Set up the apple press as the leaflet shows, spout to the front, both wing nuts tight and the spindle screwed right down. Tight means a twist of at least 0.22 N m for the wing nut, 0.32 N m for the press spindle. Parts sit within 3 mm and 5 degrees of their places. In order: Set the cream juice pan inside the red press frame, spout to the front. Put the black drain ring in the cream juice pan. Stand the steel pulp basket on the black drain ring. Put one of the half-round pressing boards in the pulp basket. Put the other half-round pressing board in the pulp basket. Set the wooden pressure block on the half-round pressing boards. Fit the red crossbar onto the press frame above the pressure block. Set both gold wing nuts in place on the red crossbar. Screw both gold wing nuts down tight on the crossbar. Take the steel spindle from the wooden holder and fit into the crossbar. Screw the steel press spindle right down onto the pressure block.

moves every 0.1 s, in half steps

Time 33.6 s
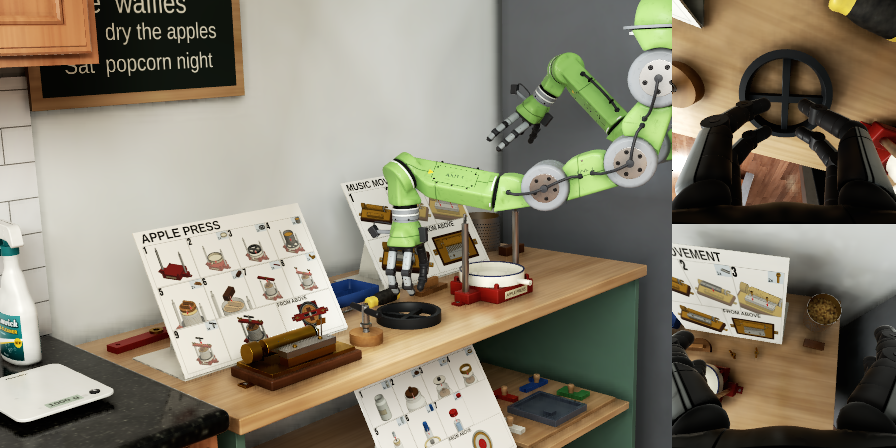C511 R614560861448577537558500581126t519402629i518599631m482598631r482401631e692557794 L536624736501600497548502588030t518523647i518477647m482477646r482523646e608566711

L502516499501500502500
L502532499504502502500
L502542499504502502500
L500540500504502502500
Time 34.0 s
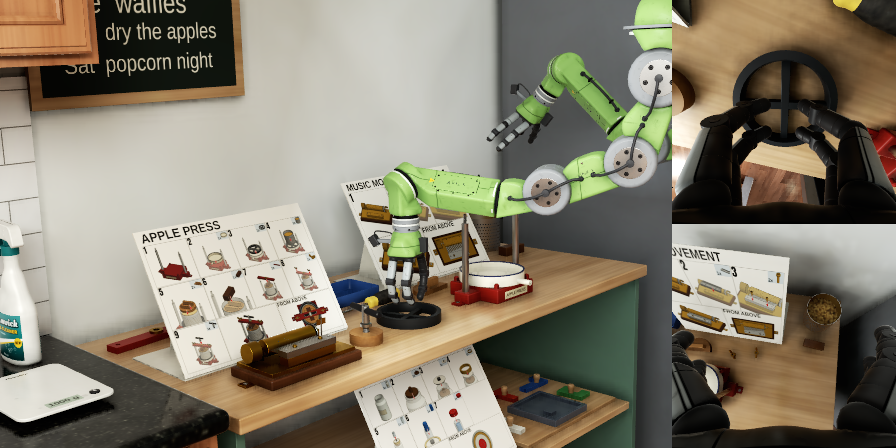C511 R615560861448577537558500581126t519402629i518599631m482598631r482401631e692557794 L536631736501600499549501587030t518523647i518477647m482477646r482523646e608569711

L503536500
L503528500
L503524500501500502500
L502524499
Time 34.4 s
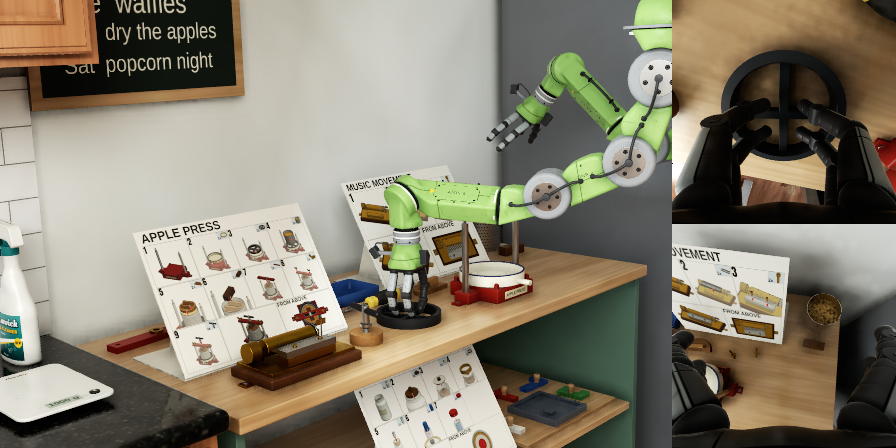C511 R614560861448577537558500581126t519402629i518599631m482598631r482401631e692557794 L536637736500600499549500587030t518523647i518477647m482477646r482523646e609571711

L502520499
L502514499
L502508499
hold
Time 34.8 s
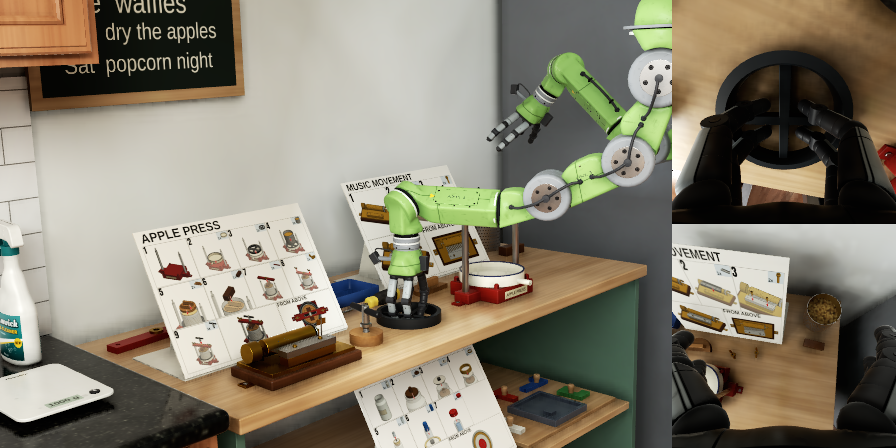C511 R615560861448577537558500581126t519402629i518599631m482598631r482401631e692557794 L536640736500600500549500587029t518523647i518477647m482477646r482523646e609571711

hold
Lt500497500i500503500m500502500r500498500
Lt500495500i500505500m500504500r500496500
hold
L503500498t500494500i500505500m500504500r500496500
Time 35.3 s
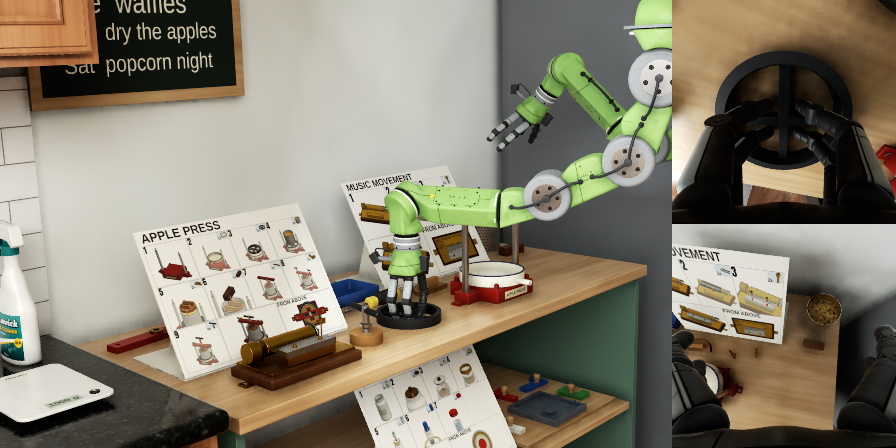C511 R615560861448577537558500581126t519402629i518599631m482598631r482401631e692557794 L536640737500600500549500587021t518519647i518481647m482481646r482519646e609572711

Lt500495500i500505500m500504500r500496500
Lt500495500i500505500m500504500r500496500
Lt500494500i500505500m500504500r500496500
Lt500495500i500505500m500504500r500496500
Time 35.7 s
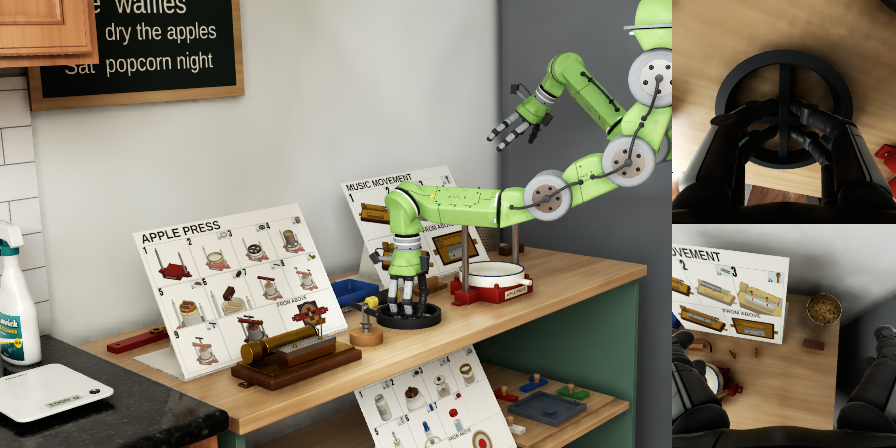C511 R615560861448577537558500581126t519402629i518599631m482598631r482401631e692557794 L536640736500600500549500587010t518513647i518486647m482485646r482515646e609572710

Lt500494500i500505500m500504500r500496500
Lt500500499i500500499m500505500r500496500
Lt500500499i500500499m500502500r500495500
Lt500491496i500512495m500509496r500491496
Lt500477489i500531484m500527485r500473485
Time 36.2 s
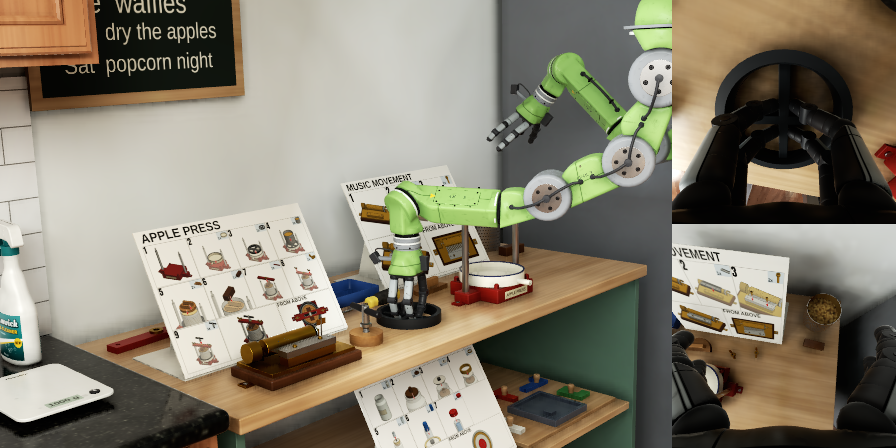C511 R615560861448577537558500581126t519402629i518599631m482598631r482401631e692557794 L536640736500600500549500587007t518511647i518488646m482488646r482512646e609572711

Lt500466480i500544470m500542470r500459470
Lt500464476i500547464m500545465r500456465
L502492499m500544466r500457466
L506482498t500466477r500457467
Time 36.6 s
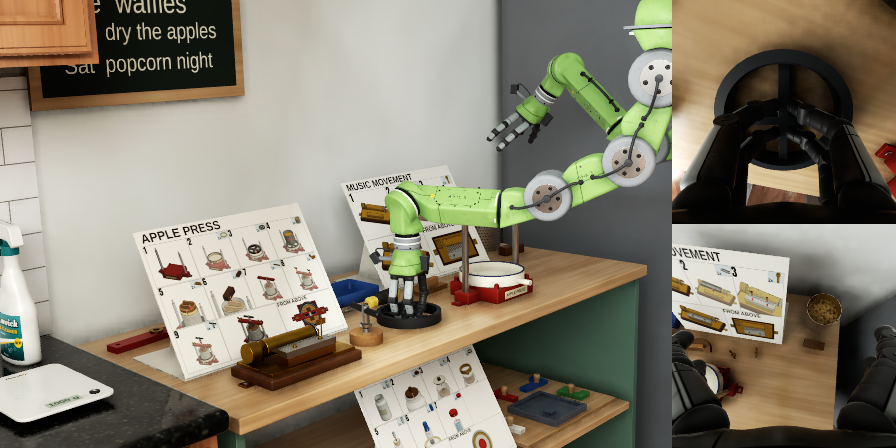C511 R614560861448577537558500581126t519402629i518599631m482598631r482401631e692557794 L536640736500600500549500587005t518509646i518489646m482489645r482510645e609572710

L524470499
L549464497
L574458497
L590452500
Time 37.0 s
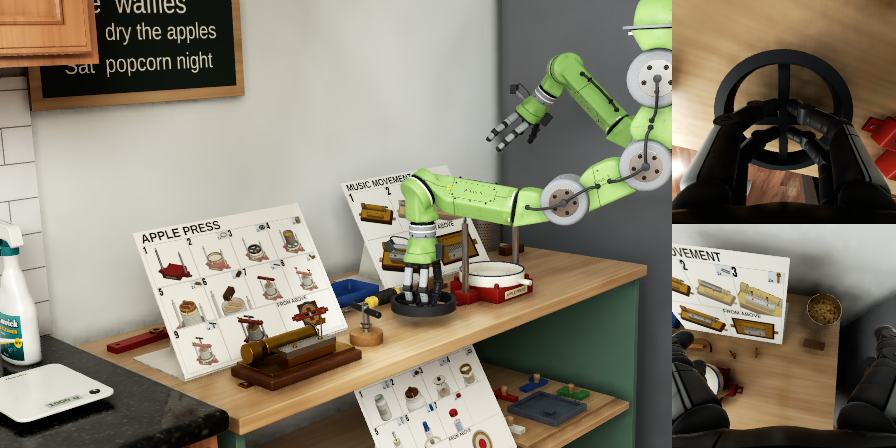C511 R614560861448577537558500581126t519402629i518599631m482598631r482401631e692557794 L544633736499600500549501587005t518509646i518489646m482489645r482510645e617574708

L600450507499504498500
L604450515499508498500
L604454522498510497500e567500488
L604456528498512497500
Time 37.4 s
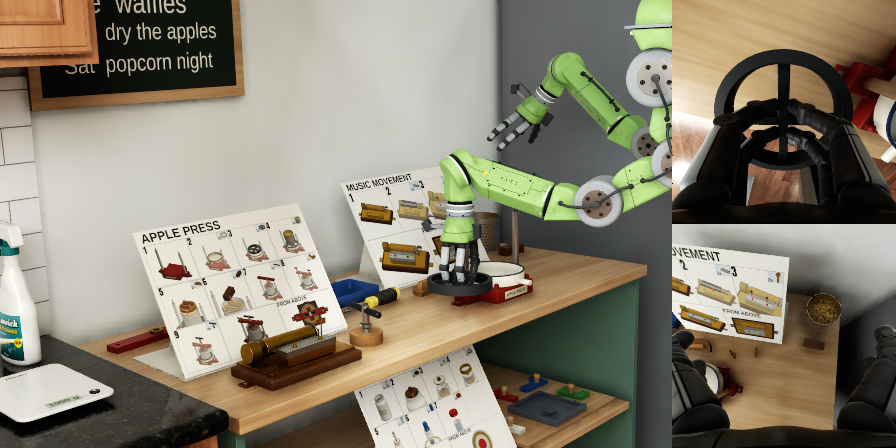C511 R615560861448577537558500581126t519402629i518599631m482598631r482401631e692557794 L565624739499600499553501585005t518509646i518489646m482489645r482510645e634575705

L601458534498514497500
L601460540499516496500
L601464547498516497500
L599468554498514497500
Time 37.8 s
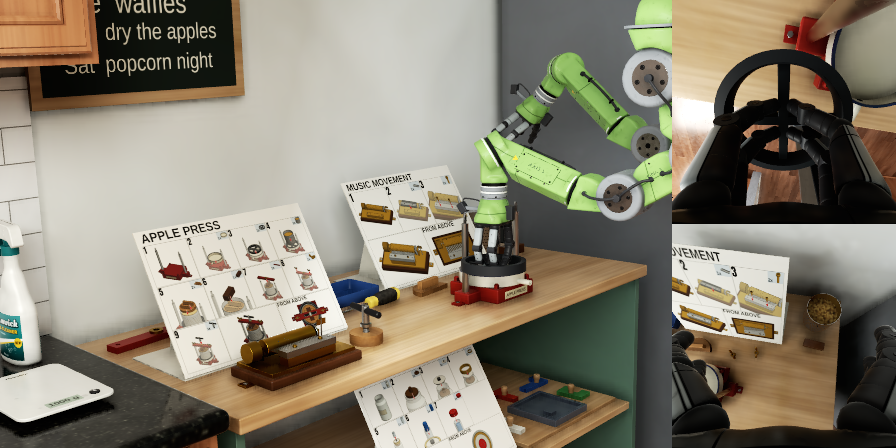C511 R615560861448577537558500581126t519402629i518599631m482598631r482401631e692557794 L588615748499600497562503578005t518509646i518489646m482489645r482510645e645572702

L594472563498514497500
L581478573498514497500
L554494590498512497500
L524510601500510497500e473482560
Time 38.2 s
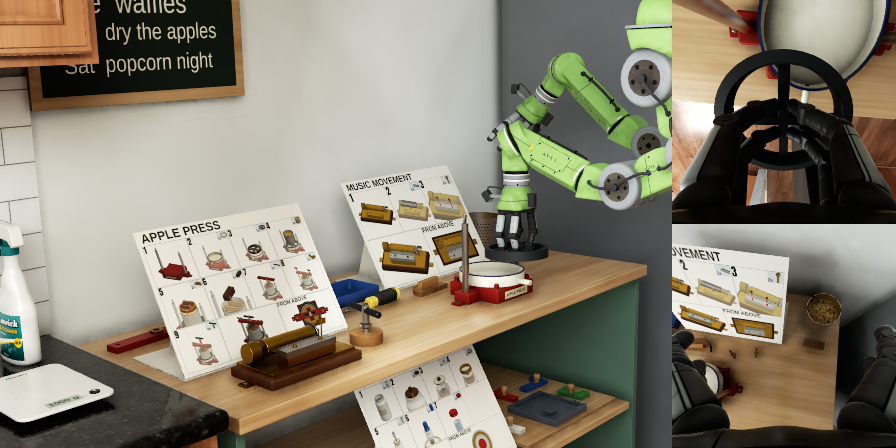C511 R615560861448577537558500581126t519402629i518599631m482598631r482401631e692557794 L601612764499600495569504572005t518509646i518489646m482489645r482510645e648567706

L490524597e462486568
L466532586502504499500e458488569
L457532565
L460524549
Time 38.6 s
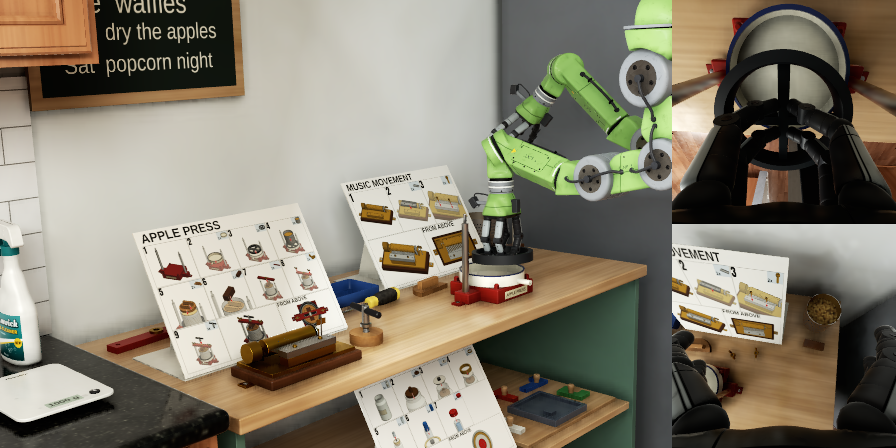C511 R614560861448577537558500581126t519402629i518599631m482598631r482401631e692557794 L595619780501600494571503570005t518509646i518489646m482489645r482510645e639565719

L466518535
L474514526
L486508514
hold
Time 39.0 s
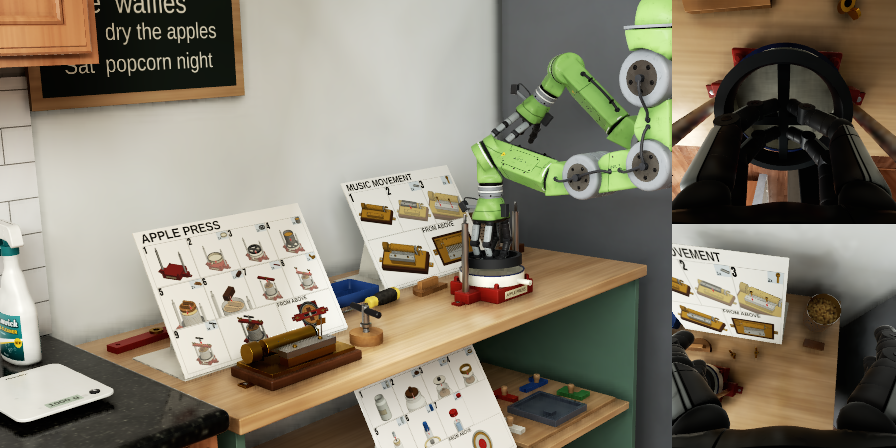C511 R615560861448577537558500581126t519402629i518599631m482598631r482401631e692557794 L590621785500600495571503570005t518509646i518489646m482489645r482510645e635564725

hold
hold
hold
L500504497504502502500
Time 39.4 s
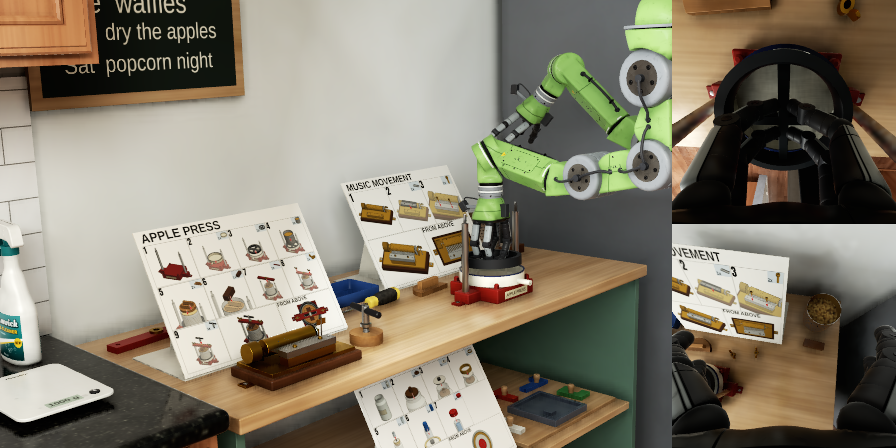C511 R615560861448577537558500581126t519402629i518599631m482598631r482401631e692557794 L590621785500600496571503570005t518509646i518489646m482489645r482510645e635565725

L502510496507504502500
L502514496510504503500
L503514498508504504500
L502518496
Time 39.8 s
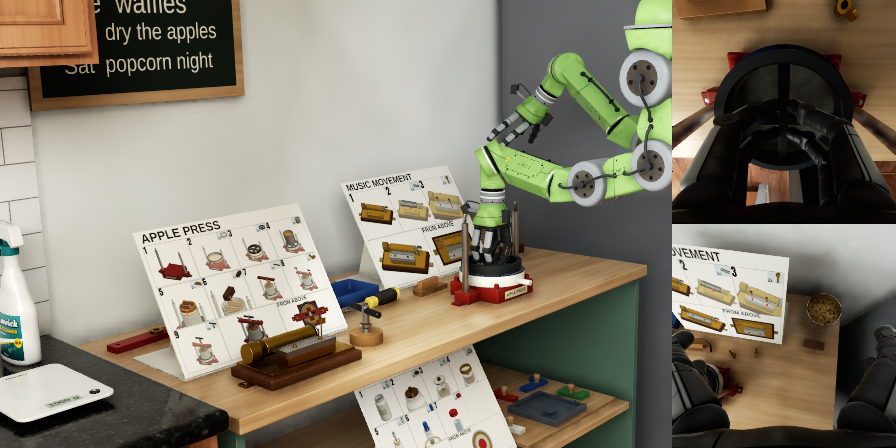C511 R615560861448577537558500581126t519402629i518599631m482598631r482401631e692557794 L590625785498600501573501568005t518509646i518489646m482489645r482510645e637568722

L503520498
L502520499
L502520499
L502514499503500500500
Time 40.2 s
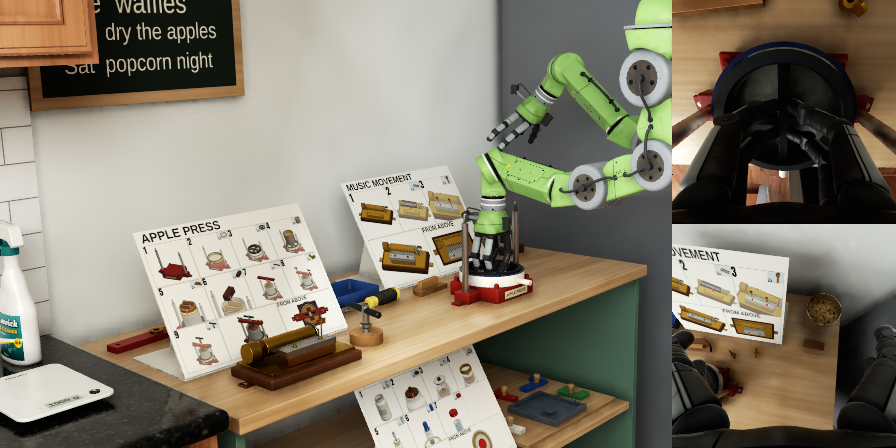C511 R615560861448577537558500581126t519402629i518599631m482598631r482401631e692557794 L590629785498600501573501568005t518509646i518489646m482489645r482510645e637569722

L500508497
L500504497
L500502497
hold
hold
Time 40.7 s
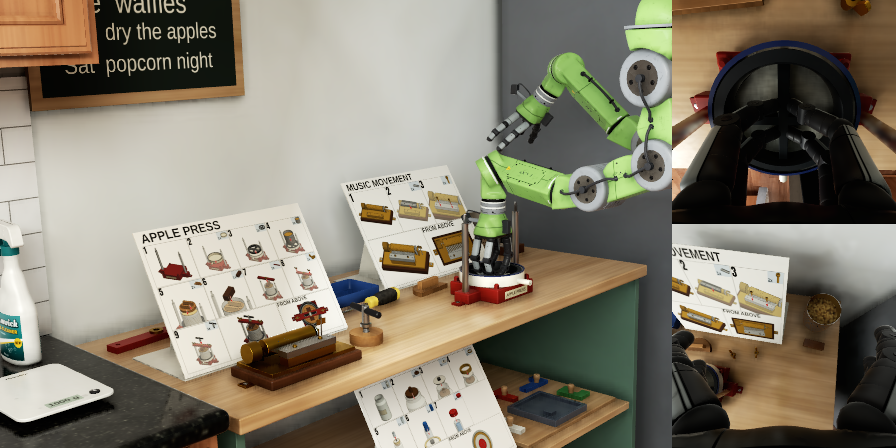C511 R615560861448577537558500581126t519402629i518599631m482598631r482401631e692557794 L590630785498600502573500568005t518509646i518489646m482489645r482510645e637570721

hold
hold
L502500496
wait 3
L502500499500500500500t500481491i500527486m500526486r500475487
Lt500499500i500501500m500501500r500499500
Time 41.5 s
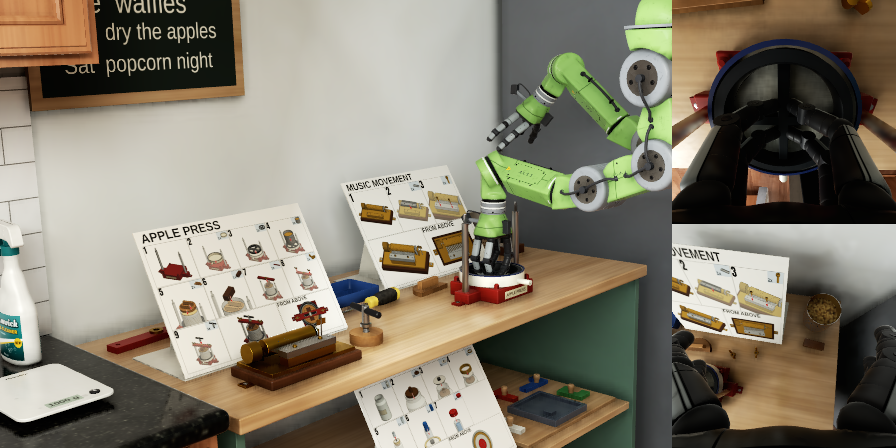C511 R615560861448577537558500581126t519402629i518599631m482598631r482401631e692557794 L590631785498600502573500568005t518510646i518489646m482489645r482510645e637570721

Lt500501500i500499500m500499500r500501500
Lt500501500i500499500m500499500r500501500
L500502497t500502499i500499499m500499499r500501499
Li500499500m500498500r500502500
Lt500509499i500492499m500492500r500509500
Lt500510500i500491500m500490501r500511501
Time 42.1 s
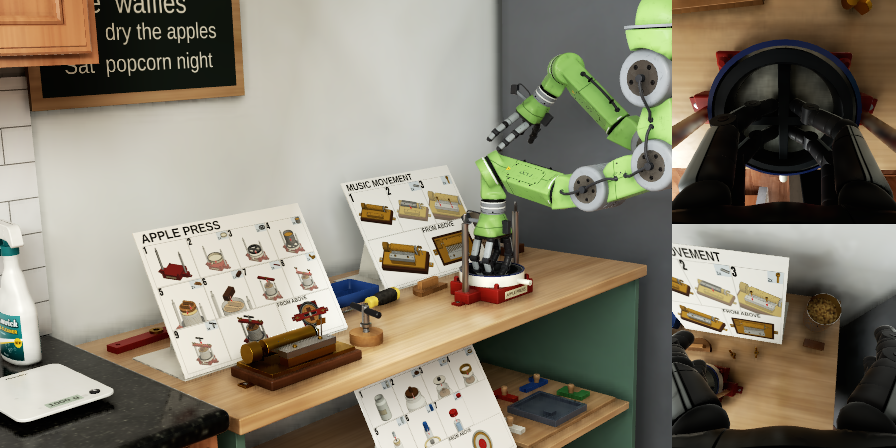C511 R615560861448577537558500581126t519402629i518599631m482598631r482401631e692557794 L590630785498600502573500568014t518515646i518485646m482486645r482514645e637570721

Lt500507500i500491500m500489501r500512501
Li500497501m500490502r500510502
L500496497i500501500
L500486497i500502500
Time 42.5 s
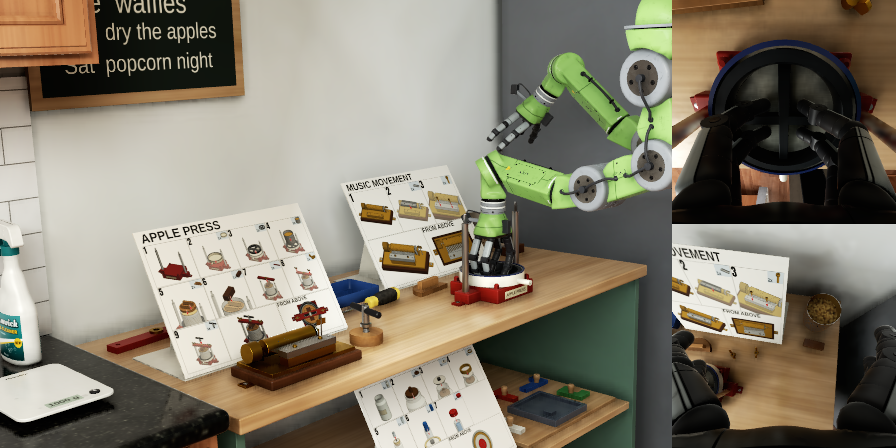C511 R615560861448577537558500581126t519402629i518599631m482598631r482401631e692557794 L590630785498600502573500568028t518522646i518477647m482477646r482523646e637570721

L502474499
L502460499m500504500r500496500
L502442499m500506499r500494499
L502420499
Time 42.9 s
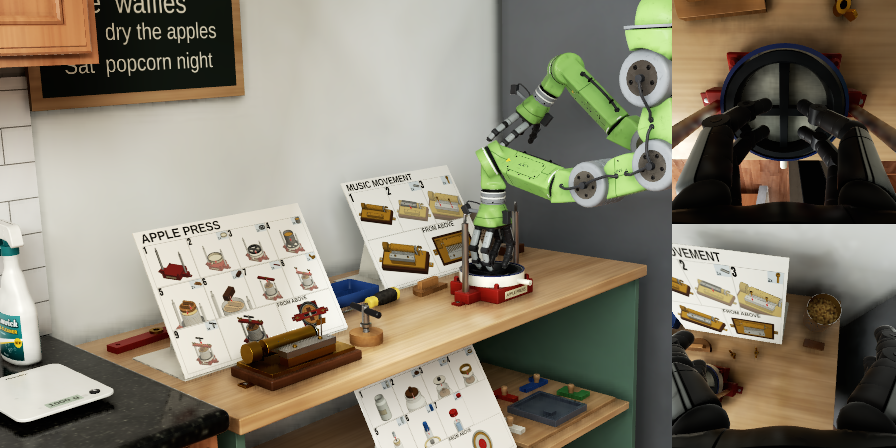C511 R615560861448577537558500581126t519402629i518599631m482598631r482401631e692557794 L590623785498600502573500568027t518522646i518479646m482476647r482524647e637567721

L499402496r500497500
L495394491500498500500m500501500
L488390484504496505500e494458499
L479392476508494514500
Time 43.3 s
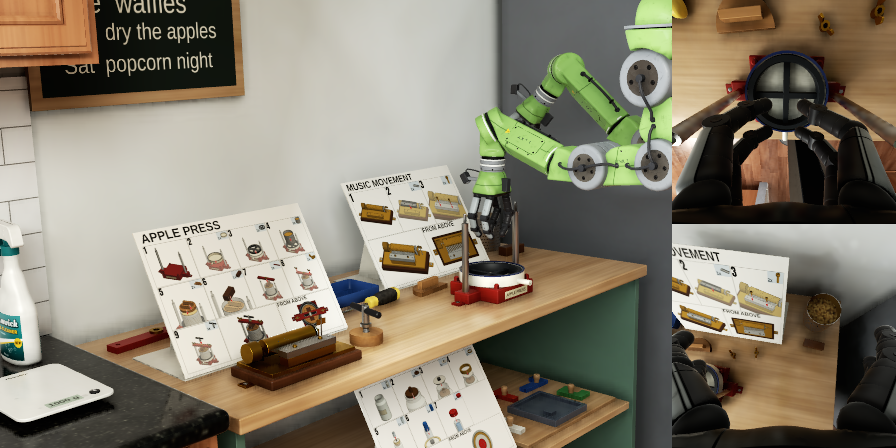C511 R615560861448577537558500581126t519402629i518599631m482598631r482401631e692557794 L590605784497600503573500569027t518522646i518479646m482479646r482521647e636558721

L472404468515492522500e510492474
Re495504504 L469420461520490525500e514514469
Re497500502 L465436456521488527500e514530466
L460446455522488528500
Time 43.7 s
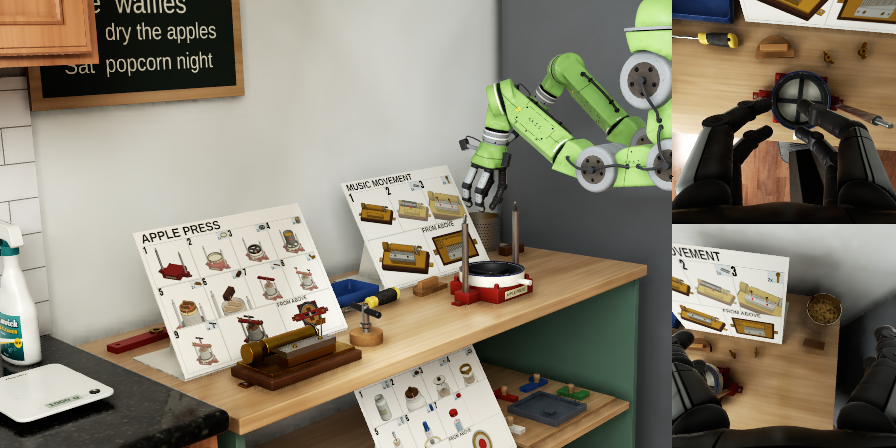C511 R615560861448577537558500581126t519402629i518599631m482598631r482401631e692557794 L582585777479596516567503574027t518522646i518479646m482479646r482521647e639560715

L453454450520488528500
L444456442517486528500
L435456434513484523500
L428460429507482515500
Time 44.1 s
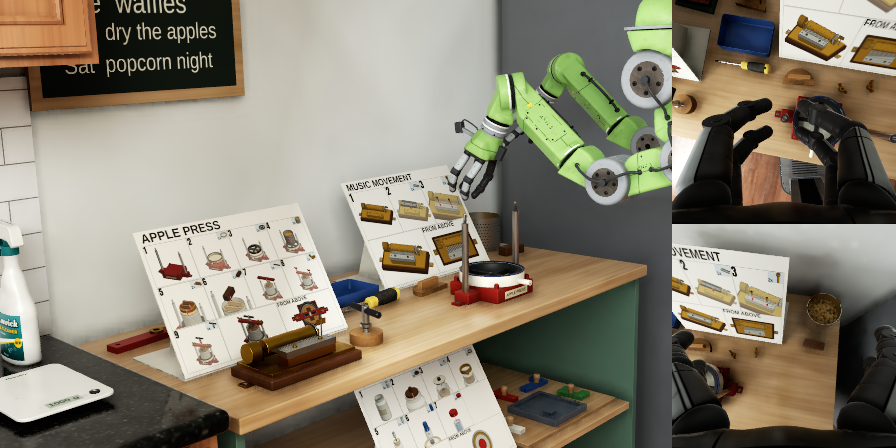C511 R615560861448577537558500581126t519402629i518599631m482598631r482401631e692557794 L570575767460588525559505581027t518522646i518479646m482479646r482521647e641565708

L424460427505482509500
Re500498500 L424460427505484509500e468494495
L428460429507486509500e468496492
L432462431509488511500e472498487
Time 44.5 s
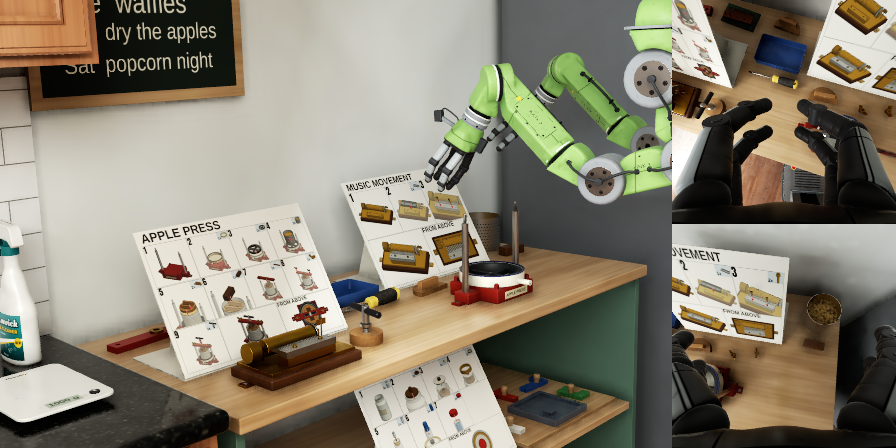C511 R614560861448577537558500581126t519402629i518599631m482598631r482401631e692557794 L555567752452584523549504587027t518522646i518479646m482479646r482521647e636563706

L440466438509490511500e474498487
Re498500501 L452472449509494511500e476502489
L460476460507496509500
L470482468505496506500
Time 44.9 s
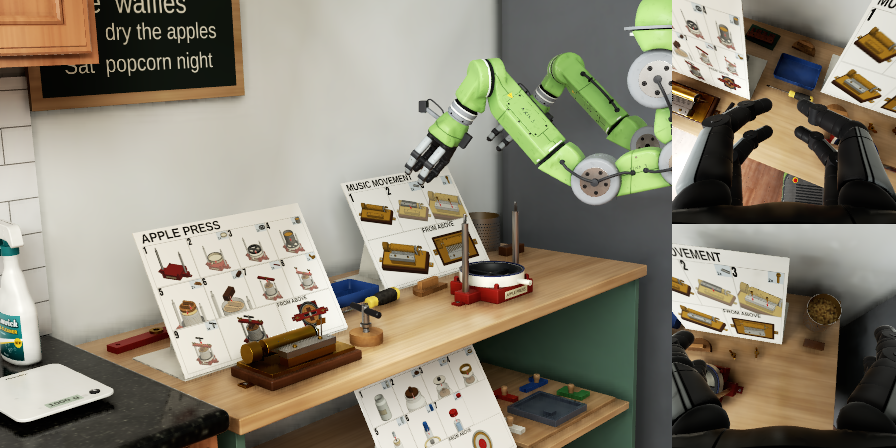C511 R615560861448577537558500581126t519402629i518599631m482598631r482401631e692557794 L544561741445580526545502589027t518522646i518479646m482479646r482521647e631563704

L480488478
hold
hold
hold
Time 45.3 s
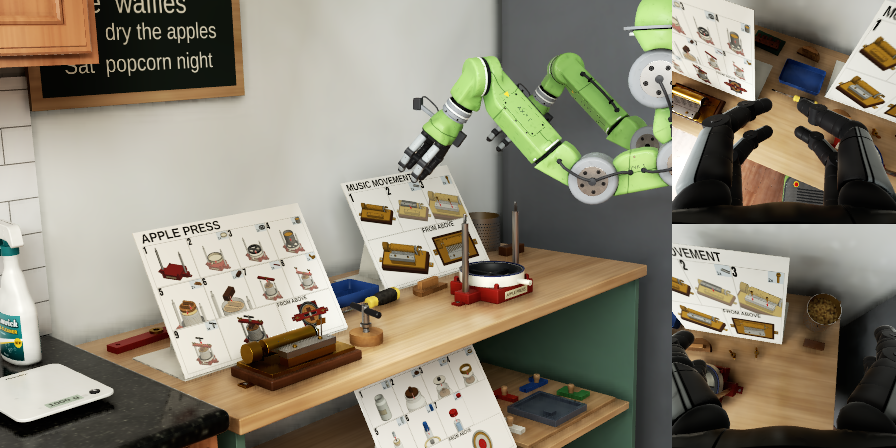C511 R614560861448577537558500581126t519402629i518599631m482598631r482401631e692557794 L541560738444579526544501590027t518522646i518479646m482479646r482521647e629563703

hold
hold
L503498500
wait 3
Rt500501502i500499501m500499501r500501501
Rt500506506i500493505m500493505r500507505
